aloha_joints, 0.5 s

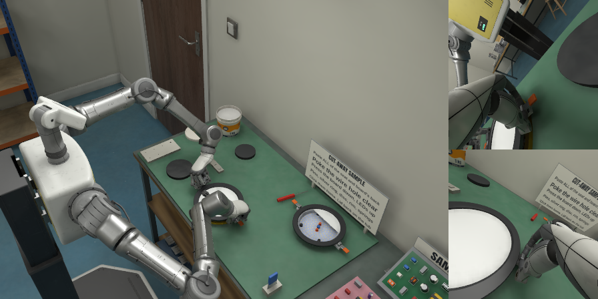R joints 31 65 -48 128 31 -71 73, 578 -274 37, 2 9 -100, 100 -5 2, 1, tips 18 40 120, 19 66 122, 7 48 68, -11 46 60. L joints 95 26 -125 68 -5 67 19, 566 -48 39, 2 -41 -91, 98 20 -6, 1, tips 18 -40 120, 19 -66 122, 7 -48 68, -11 -47 60. Torso joints 660. Base. Camera -85 -1174 1402, 42 62 -66, 83 -56 0
[1.663, 0.447, -2.189, 1.187, -0.084, 1.166, 0.330, 0.01, 0.018, -0.040, 0.120, 0.019, -0.066, 0.122, 0.007, -0.048, 0.068, -0.011, -0.047, 0.060, 0.540, 1.126, -0.836, 2.238, 0.534, -1.243, 1.274, 0.01, 0.018, 0.040, 0.120, 0.019, 0.066, 0.122, 0.007, 0.048, 0.068, -0.011, 0.046, 0.060, 0.660, 0.000, 0.000, 0.000]

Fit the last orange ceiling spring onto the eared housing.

[1.672, 0.457, -2.186, 1.214, -0.094, 1.157, 0.340, 0.00, 0.022, -0.071, 0.105, 0.026, -0.033, 0.101, 0.007, -0.048, 0.068, -0.011, -0.047, 0.060, 0.548, 1.128, -0.833, 2.241, 0.553, -1.252, 1.270, 0.00, 0.022, 0.071, 0.105, 0.026, 0.034, 0.102, 0.007, 0.048, 0.069, -0.011, 0.045, 0.061, 0.659, 0.000, 0.000, 0.000]
